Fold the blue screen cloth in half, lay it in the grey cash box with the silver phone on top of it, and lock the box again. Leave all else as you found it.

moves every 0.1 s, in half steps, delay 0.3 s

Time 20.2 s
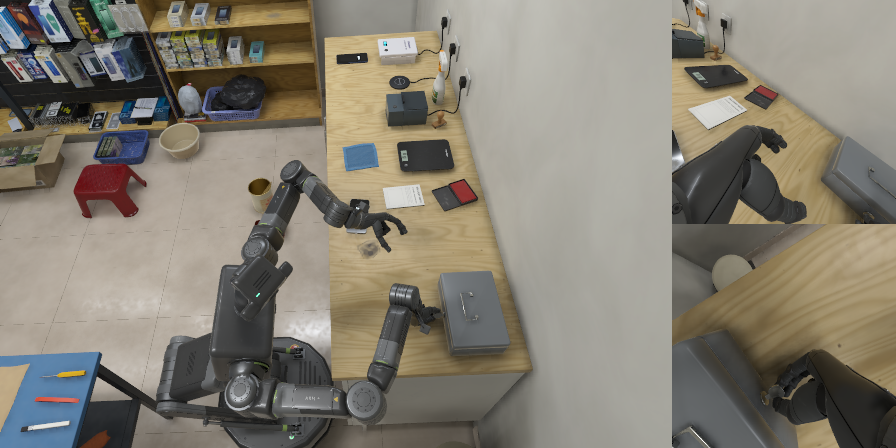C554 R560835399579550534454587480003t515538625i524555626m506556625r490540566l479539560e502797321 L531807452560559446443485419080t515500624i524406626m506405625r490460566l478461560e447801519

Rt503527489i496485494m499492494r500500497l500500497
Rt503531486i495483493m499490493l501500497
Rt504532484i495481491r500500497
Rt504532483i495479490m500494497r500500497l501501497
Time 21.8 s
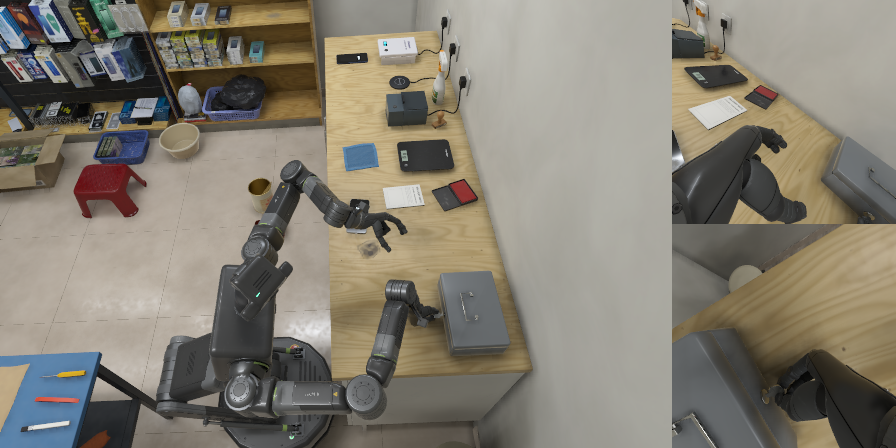C554 R560836399582549529463585463000t515543624i522554626m504544620r490541557l478541552e501793328 L531807452560559446443485419080t515500624i524406626m506405625r490460566l478461560e447801519

R496504494440476483500
R498504493439474487500
R499502491439474489500e500514532
R499502491439474489500t501529485m501497498e507538519
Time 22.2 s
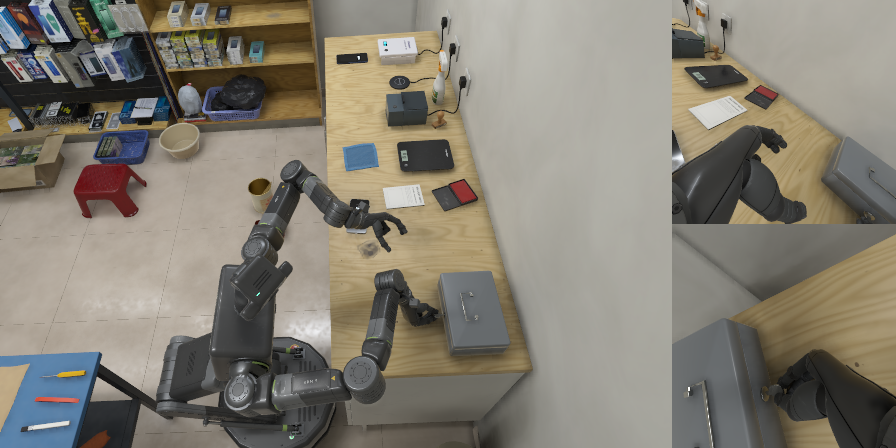C554 R560837399586546522481569430000t516543624i522554626m504544620r490543556l478542551e500789337 L531807452560559446443485419080t515500624i524406626m506405625r490460566l478461560e447801518

R498502493440474489500e507542511
R498500493444474492500e505534510
R498498493447476496500e504528506
R500496494450480499500t499529485e503524503
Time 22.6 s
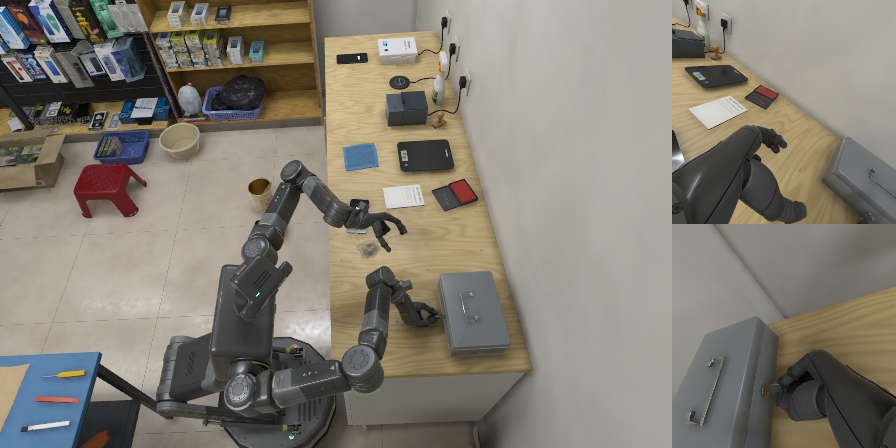C554 R559837398586548518502533406000t517542624i522555627m505544620r490543556l478542551e501794341 L531807452560559446443485419080t515500624i524406626m506405625r490460566l478461560e447801518

R499496496454484500500e503524505
R499496496460486500500e503520505
R499494497470488501500t497529485i497477489e501514503
R499496497483494501500
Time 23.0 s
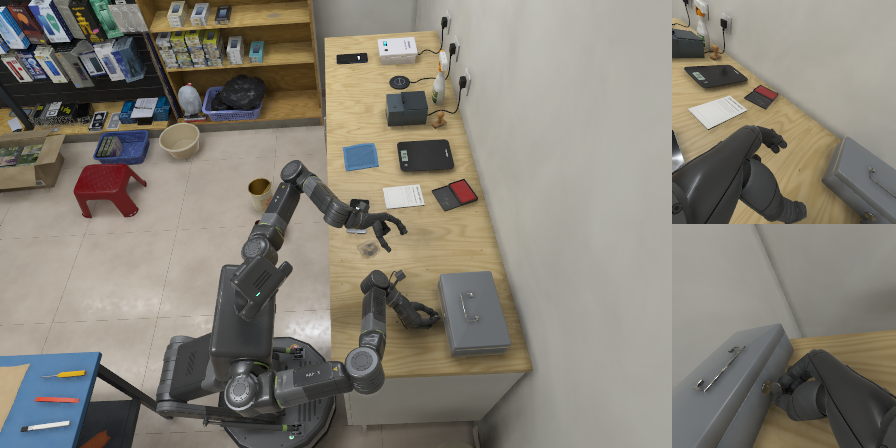C554 R560838397584552513518496402000t518542624i522556627m505542619r490543556l478542551e502799342 L531807452560559446443485419080t515500624i524406626m506405625r490460566l478461560e447801518

hold
R498496499
hold
Rt496528485
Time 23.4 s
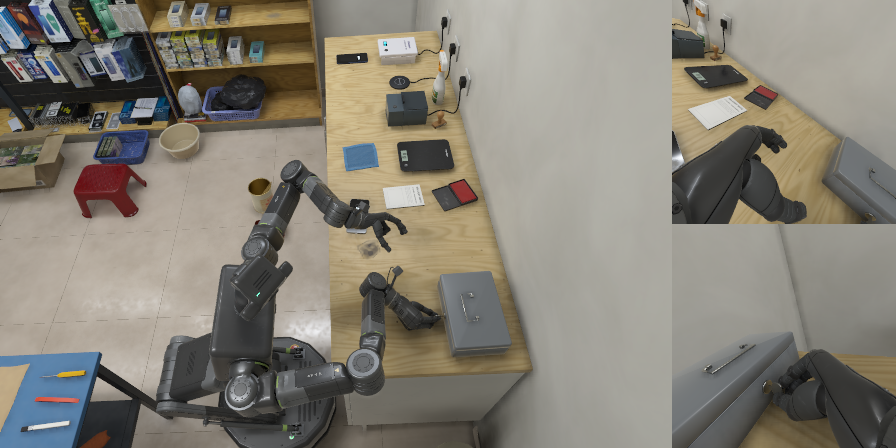C554 R560838396584554509523479405000t518542624i522556627m505542619r490543556l478542551e502801342 L531807452560559446443485419080t515500624i524406626m506405625r490460566l478461560e447801518

hold
Rt497515494i499487496 L501498496
Rt501500500i500499500m500500501 L507502492
R496494501t500499500i500501500m500502500 L515508486
R493492502t500498500i499502500m500503500 L524514478
R484488503500496500500t499498500i499503500m500504500 L531518474
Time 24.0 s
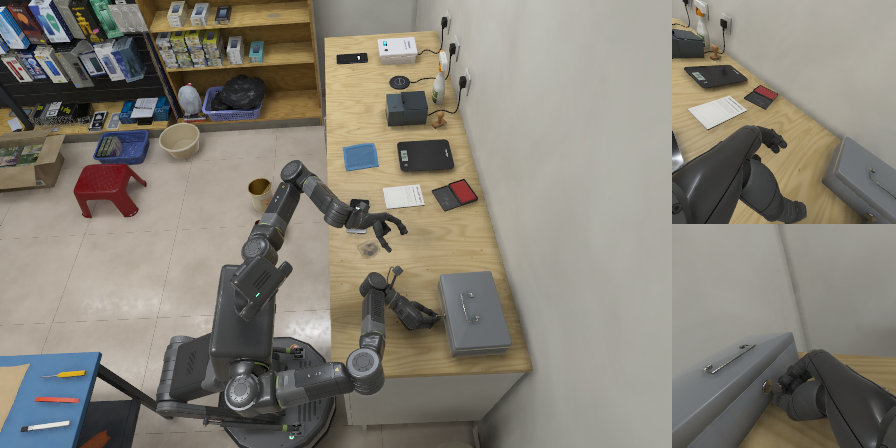C554 R560838396584554509523479405000t518542624i522557627m505542619r490543556l478542551e502801342 L532808451560559446443485419080t515500624i524406626m506405625r490460566l478461560e448801518

R471482505t499496500i499502499m500504501 L534520471
R459472495502494501500t499495500i500501498m500506502r500499501l500499501 L534520471
R453466477507488504500t498490500i501504497m501515504r500499502e497452457 L536520472
R459460443515480511500t498486500i502509497m501519504r500498506l500499504e489422408 L536520472
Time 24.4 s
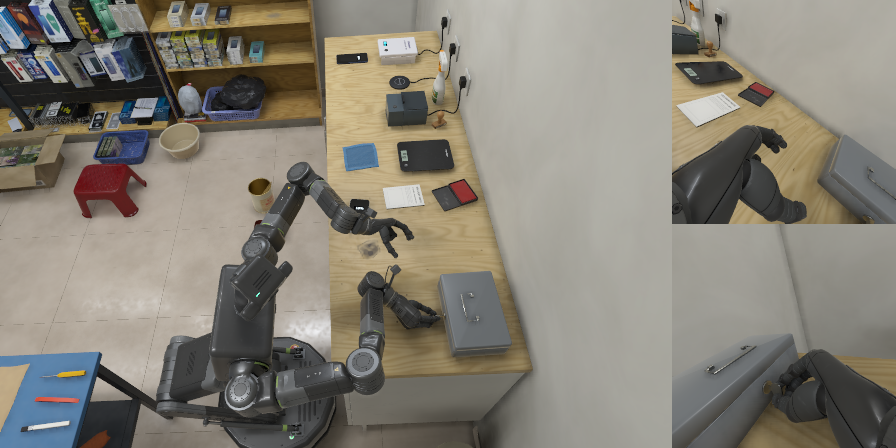C554 R557835397583554510525479405001t518539624i521564628m505546619r490543556l478542551e502799342 L538812447560559446443485419080t515500624i524406626m506405625r490460566l478461560e455802515

R468458408524470518500t498482500i502514499m501520504r500499504l501497505e473410349 L537520470
R479460388527464521500t499481500i501515500m500521503r500499507l501499506e457436314 L536518467
R489468389527464519500t499481500i501516501m500523502r500499505e443476310 L536520467
R511480413522472516500t500481500i500517501m500523501l500501503 L536522472
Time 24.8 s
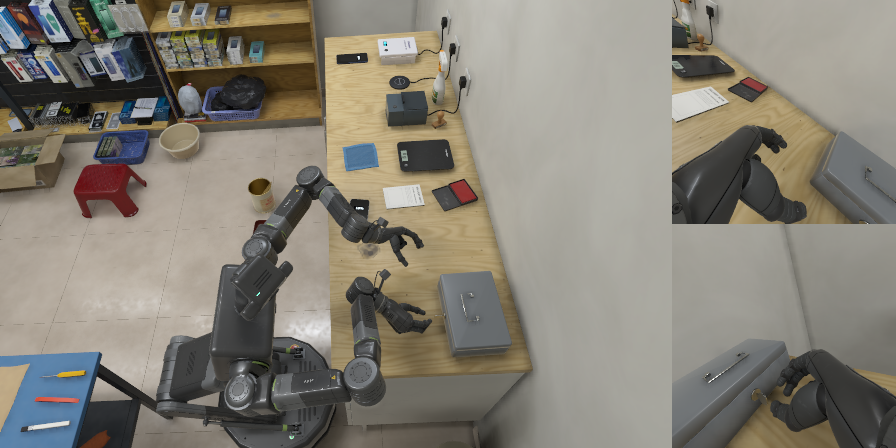C554 R549828388577558527539490409028t516525624i523571625m506564623r490541560l478540554e499786323 L547817441560559446443485419080t515500624i524406626m506405625r490460566l478461560e463803511

R537488438515480511500t500486500i500513500m500516500 L538520474
R555500459510486507500r500500501 L537522476
R564506470507490504500m500503500 L535518477
R557506478505494504500l501499501 L528516479
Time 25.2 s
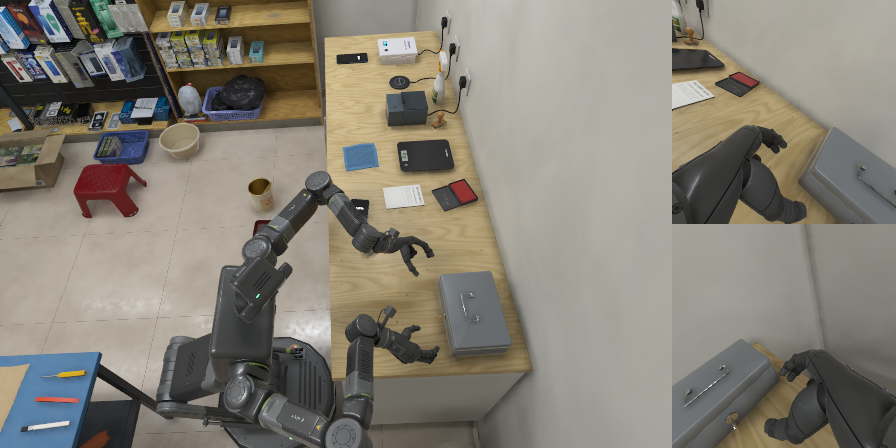C554 R550824370562559552558510419073t515503625i524591626m506591626r490540565l478540559e489784291 L555821435560559446443485419080t515501624i524406626m506405625r490460566l478461560e470805505

R541504484m500501500 L518510483
R522500490 L509504490
R508498496
hold
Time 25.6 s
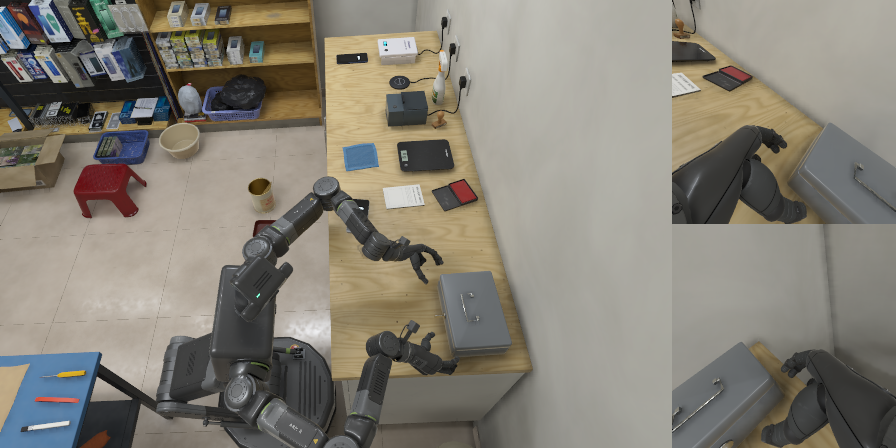C554 R562825366557559557562515423079t515500624i523594625m506594626r490540566l479539560e487789287 L561825431560559446443485419080t515501624i524406626m506405625r490460566l478461560e476806501

hold
hold
R498498499500498500500
hold
L498496499
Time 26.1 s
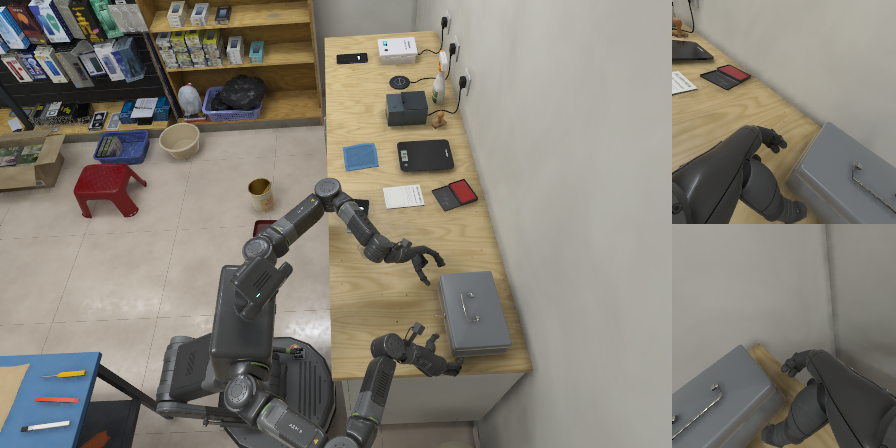C554 R564825365557559557561515423080t515500624i523594625m506594626r490540566l479539560e488789287 L562826430560559446443485419080t515501624i524406626m506405625r490460566l478461560e476806500

L496494499
hold
hold
hold
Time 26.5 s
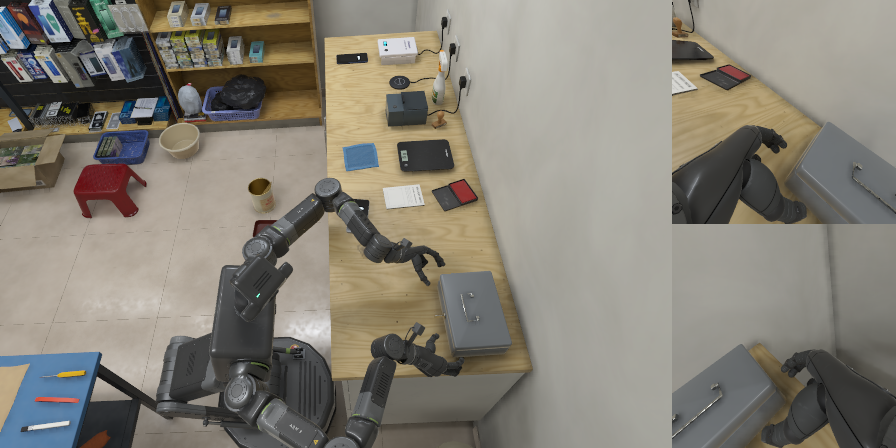C554 R564825365557559557562515423080t515500624i523594625m506594626r490540566l479539560e487789287 L562825430560559446443485419080t515501624i524406626m506405625r490460566l478461560e476806500

R505498512 L501498477500496500500
R509500524500498500500 L503500457499494502500
R506500527 L503500457
R502498521 L501498471e517492478
R496496520 L498496480
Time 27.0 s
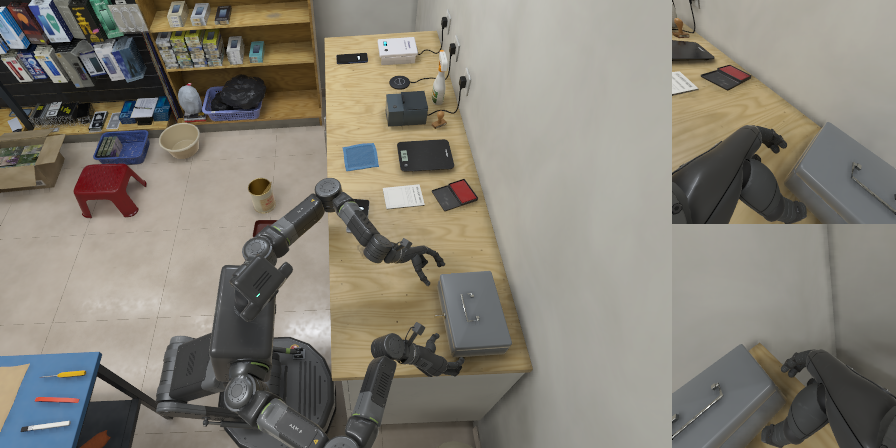C554 R564825367557559558562515423080t515500624i523594625m506594625r490540566l479539560e489789289 L562825427561559447444485419080t515501624i524406626m506405625r490460566l478461560e479806497

R496496518 L497496482
R498498514 L499498485
R498498514 L500498487
Ri501497501 L499498491
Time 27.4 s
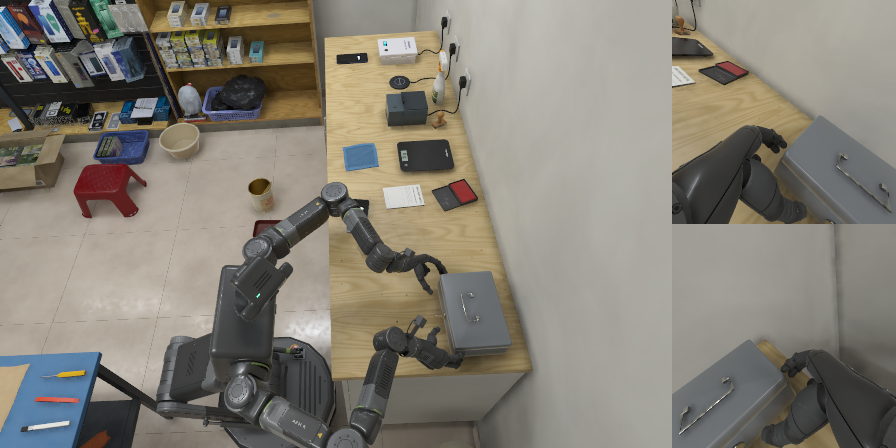C554 R565826371556559558563515424080t515500624i523595625m506594626r490540566l479539560e491789292 L562825421561559448445484418080t515501624i524406626m506405625r490460566l478461560e482805493

R499496508 L500496494
R500484506501498498500i501494502 L502484494499502497500i501505501
R503470505501498496500i501493502 L504470495499502496500
R506454506502496494500i501492502m501498500 L506454496500502494500i501506501
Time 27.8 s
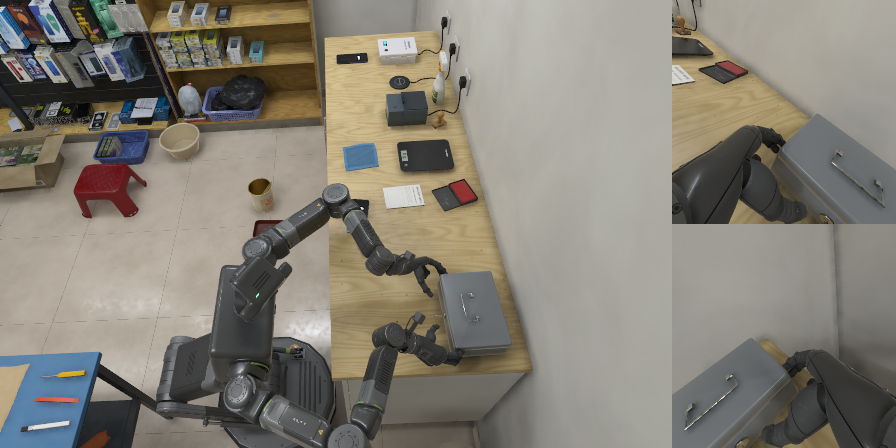C554 R565825373557559557562515423082t515500624i523599624m506595625r490540566l479539560e491789294 L562825420561560448446484417082t515501624i523402625m506405625r490460566l478461560e483805492

R509446505502496494500i502491501 L508446494500502494500i501507501
R517440505501498492500i502490501e497474510 L516440495501502492500i502508501
R525436508501498492500i502490501 L524438497501502492500i502509501
R533434508501496492500i502490501 L532434498501502490500i502510501
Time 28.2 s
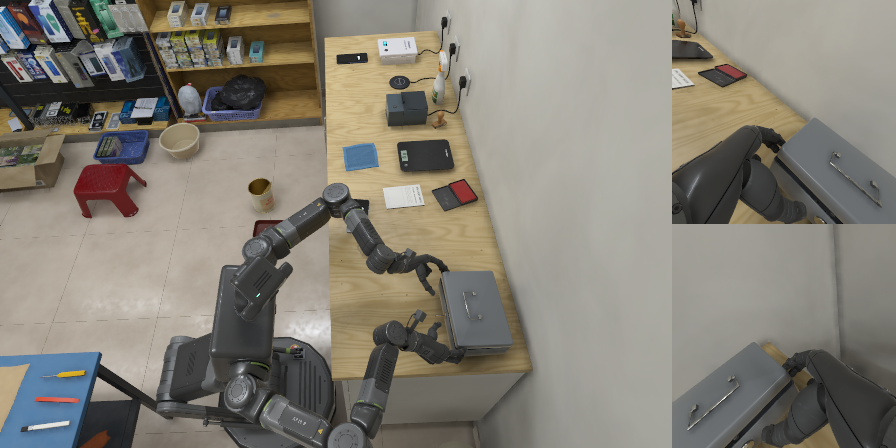C554 R566819373558558558562514423082t515500624i523599625m506595625r490540566l479539560e491786294 L564819420563558448446486417082t515500624i523402625m506405625r490460566l478461560e484802491

R541436509501496490500m499500500 L541436496501504490500
R549440510499496489500i501489501 L552438496499504489500i501509501
R557444512499496489500 L558444495499502489500i501510501
R563452512501496490500i501489501m500501500 L564452495501502490500
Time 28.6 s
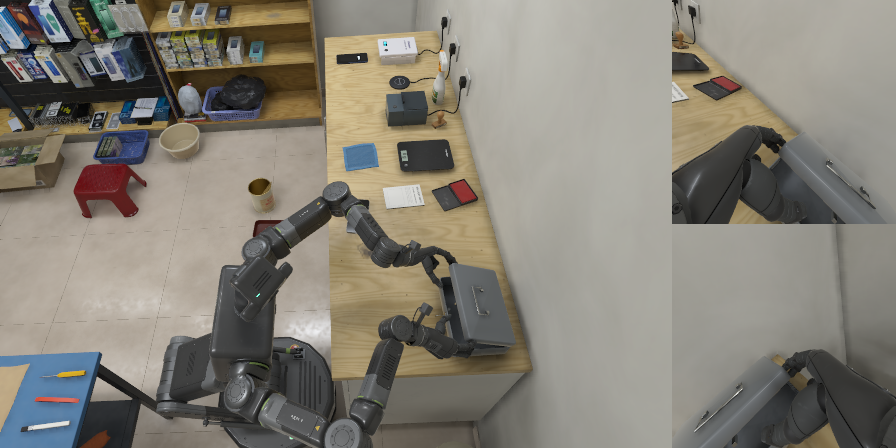C554 R573807373561554558563511423081t515500624i524597625m507594625r490540566l479539560e490782297 L570807420566555449445489417081t515500624i524403625m506405625r490460566l478461560e485797488

R570460512501496490500 L571460495501504490500
R572470512501496490500i501488501 L573470496499504489500i500510501
R572478512499496489500 L573478496499504489500i500510502
R569488514499496489500 L571488495501502490500
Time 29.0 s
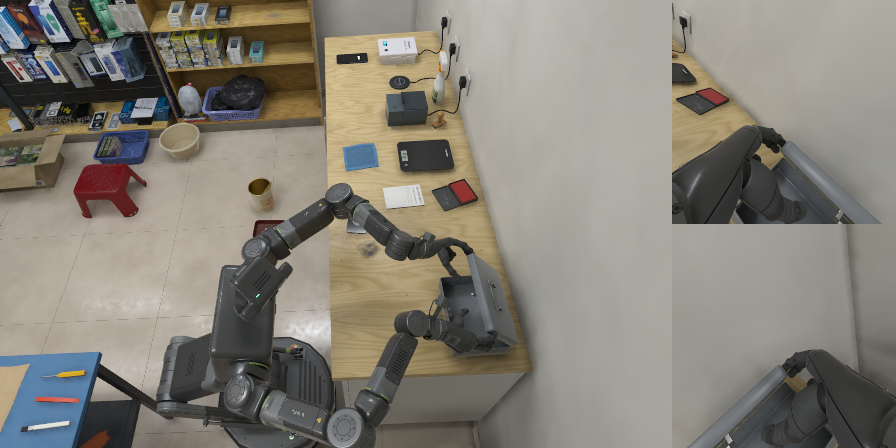C554 R586797373564550558563508423080t515500624i524596625m506594625r490540566l479539560e493781304 L583797421570551449445493417081t515500624i524405625m506405625r490460566l478461560e489795482

R565494514501498490500 L567496494501502490500i500510502
R559500513501498490500i500488501 L561502492501504492500
R553504513501496492500 L554506494501504492500
R542508513500496494500 L544508493i500511501
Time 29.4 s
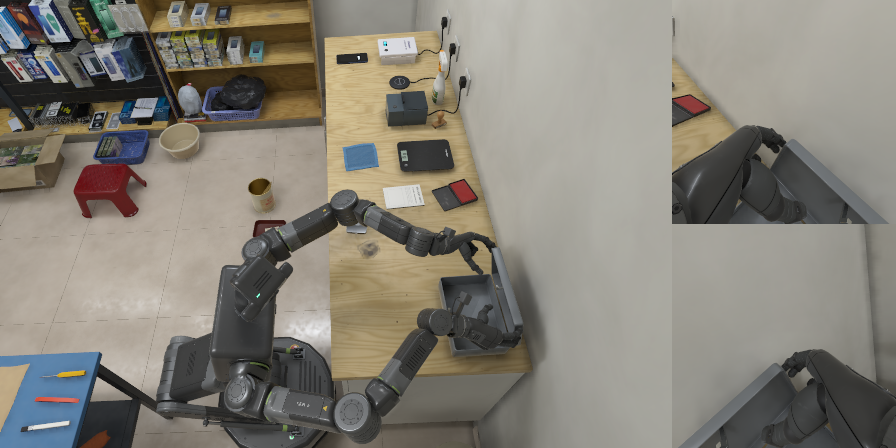C554 R602793374567546558564504423080t515500624i524595625m506595625r490540566l479539560e497784313 L599793422573546450445496417080t515500624i524405625m506405625r490460566l478461560e493795473

R532508512500496494500i500488502 L532508491500502494500
R515504511 L518504491
hold
Ri499487501
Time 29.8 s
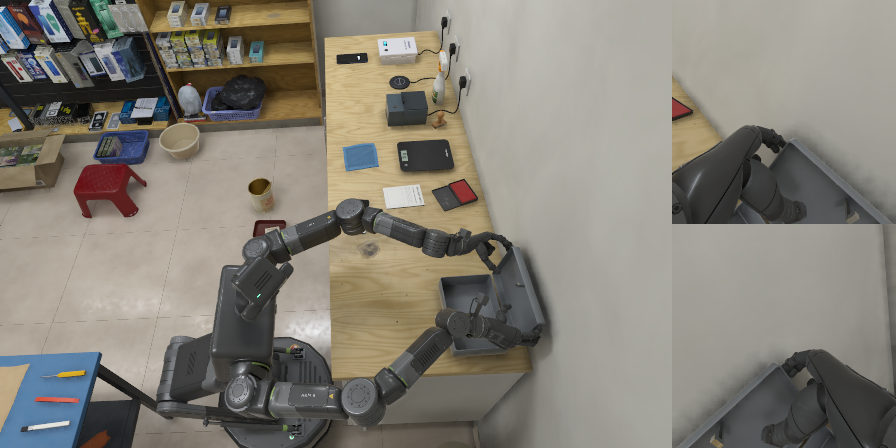C554 R613795375569543558564501423080t515500624i524595625m506595625r490540566l479539560e500788322 L611795423574544449444499417080t515500624i524406626m506405625r490460566l478461560e496796466

R494496513 Li500510500
hold
hold
R496498501 L496496501501506498500
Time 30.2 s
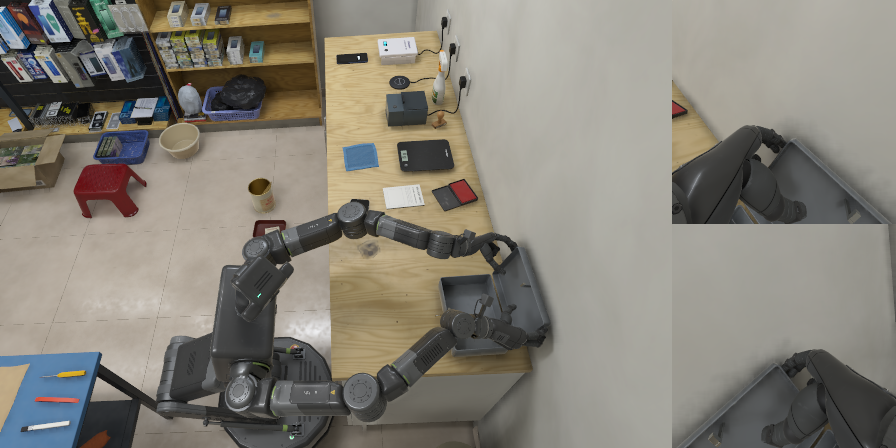C554 R615795374570542558564500423080t515500624i524595626m506595625r490540566l479539560e500788323 L612795423575542450445499417080t515500624i524406626m506405625r490460566l478461560e496797465

R495498488498494499500i501488501 L494496513501508498500
R495498488498494499500 L494496519
R496498494i500494500 L493496521i500504501
R496498494i500497500 L485496529i500500501
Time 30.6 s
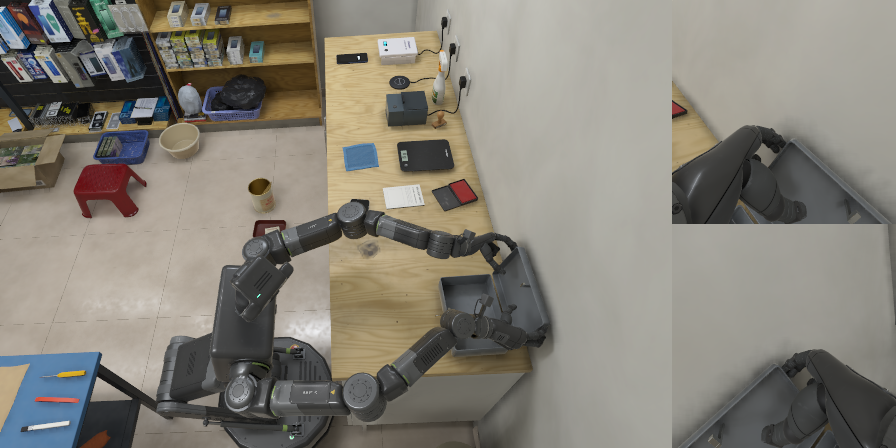C554 R615795374570542558564500423078t515500624i523591626m506595625r490540566l479539560e500788321 L612795424575542449443500418078t515500624i524409625m506405625r490460566l478461560e496797467

R497496491i500499500 L468498540i500493500
R496496486i500502500 L441498546i500492499
R496496486i500507500 L417498549501500503500t500496500i500499499m500503500
R497498484i500508499 L407502561504496508500t500490500i500508499m500508500
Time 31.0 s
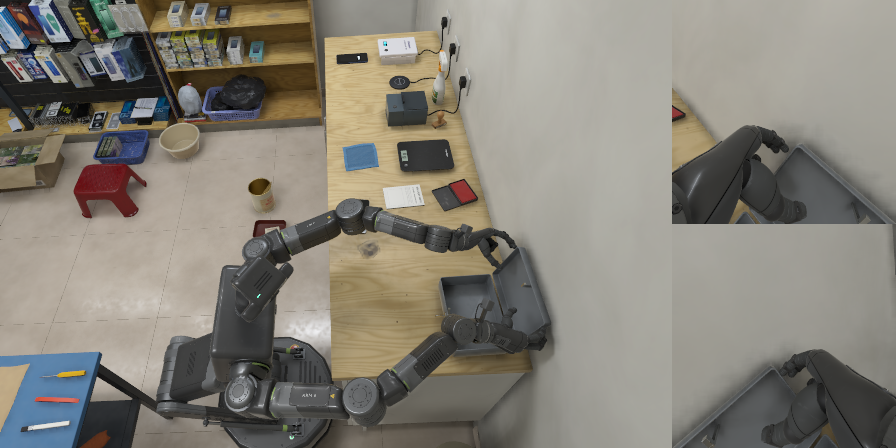C554 R615796372568542560566500425075t515500624i524585626m506595625r490540566l479539560e500788320 L610795429574542447442500419076t515500624i524414626m506405625r490460566l478461560e493798474

R497498484 L412506573505494512500t500487500i500511500m500512500e445494579
R497498484i500503499 L424510587507490519500t500487500i500512500m500512500e445490568
R496498486 L432514600507488523500t500488500i500512500m500512500e445490560
R490496486 L437516606509486526500t500490500i500511500m500512500
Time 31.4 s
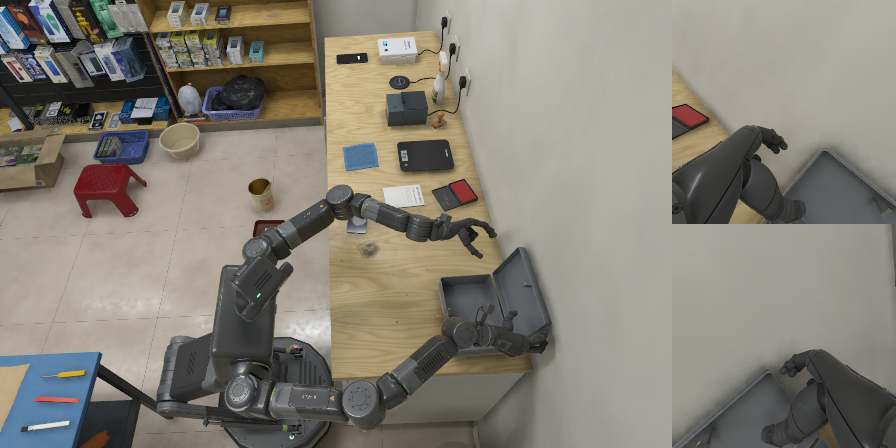C554 R615795369568542560566499425079t515500624i524592626m506595625r490540566l479539560e499789317 L594796441574545450444500417067t515495624i524414625m506410625r490460566l478461560e483798492

R481498486 L439516606509486526500t500492500i500505500m500507500
R476496484 L439514606509486526500t500498500i500503500m500505500
R469498484e489492467 L439514606509486526500t500498500m500503500
R467498485e488490467 L439514604509486524500i500503500
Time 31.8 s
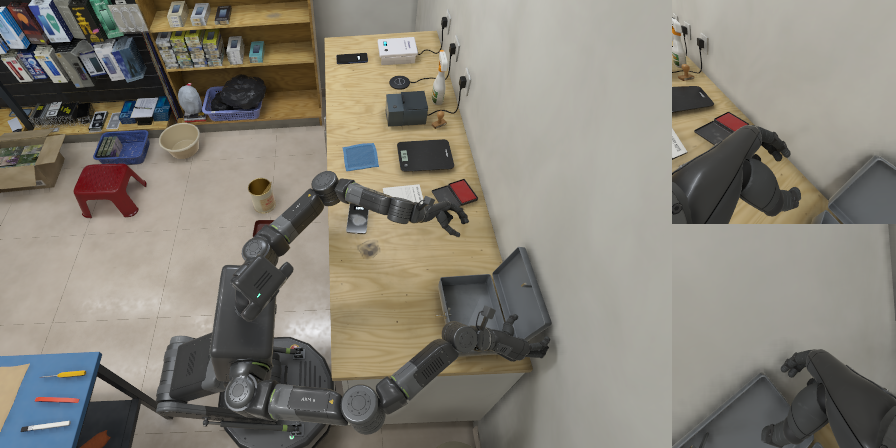C554 R614795367568542560566499425080t515500624i524594625m506595625r490540566l479539560e499788313 L580800462570559459452496412039t515481624i524428625m506425625r490460566l478461560e471797504

R467500485 L440514603509486524500t501489498i499506499m500506498r500500498l501500498
R469498486 L442514603509486526500t500499500i500501500m500501500r500501500l501500500
R469498486 L441514605509484526500i500498500r500500501
R469498484 L441514605509484524500t499504501r500500501l500500501
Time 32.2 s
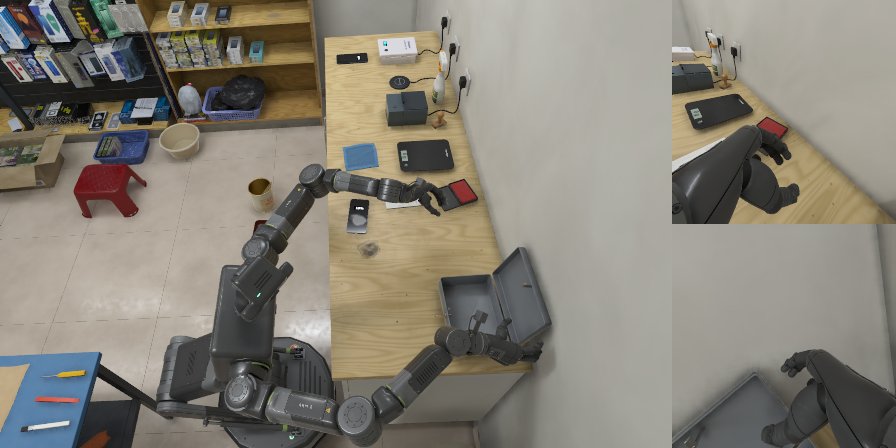C554 R608795364569542559566499425080t515500624i524594625m506595625r490540566l479539560e496786306 L567804485562573469462493408033t515478624i524431625m506429625r490460566l478461560e460797511

R469498484 L441516605509486524500
R470498482 L441516605509486526500
R474496481 L442516603509484526500
R483494474 L441516605509484524500
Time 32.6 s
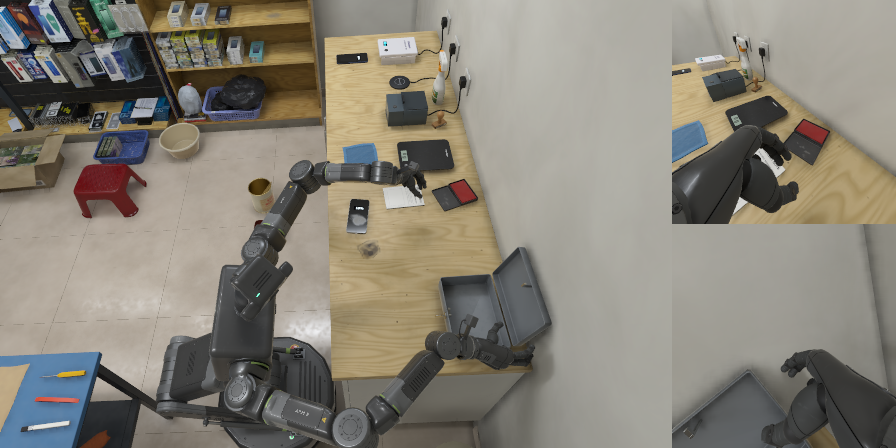C554 R602795361568542559566499425080t515500624i524594625m506595625r490540566l479539560e493786299 L554808509550584480474493404031t515476624i524430625m506430625r490460566l479461560e452798516

R489494469 L441516607509486524500
R491494468 L441514605509486524500
R492494466 L442514603509484524500
R494492467 L444516602508486521500
